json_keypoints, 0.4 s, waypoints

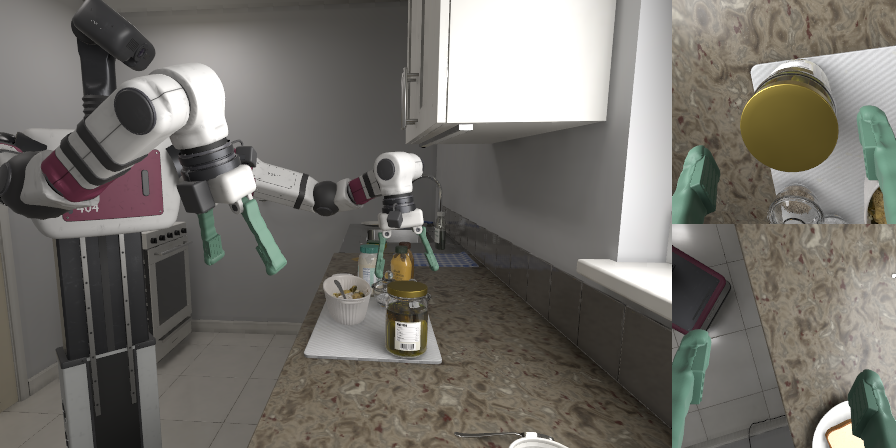R 526 61 283, -8 33 -94, 96 28 2, 100. L 465 463 191, 12 7 -99, -64 -76 -13, 100. Camera 1009 -182 401, -76 64 -14, 64 77 0
{"right": {"points": [535.4, 21.6, 396.2, 468.7, 43.9, 281.9, 583.9, 77.6, 284.3]}, "left": {"points": [451.5, 454.4, 309.8, 427.4, 417.5, 183.0, 503.6, 508.8, 198.8]}}

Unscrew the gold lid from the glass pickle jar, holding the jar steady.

{"right": {"points": [535.1, 21.3, 396.4, 468.4, 43.6, 282.1, 583.6, 77.3, 284.5]}, "left": {"points": [450.5, 455.4, 307.9, 426.3, 418.8, 181.1, 502.6, 510.0, 197.0]}}
